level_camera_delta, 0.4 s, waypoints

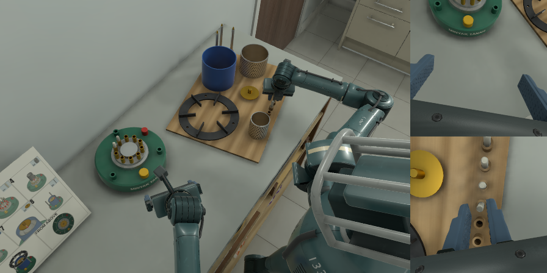R 287 1045 950, 3 94 33, 100 0 -10, 21. L -80 867 445, -24 76 61, 93 -1 37, 110. Base. Camera 1127, 1 81 59, 100 -2 0

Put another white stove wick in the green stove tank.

R499523499501500499500
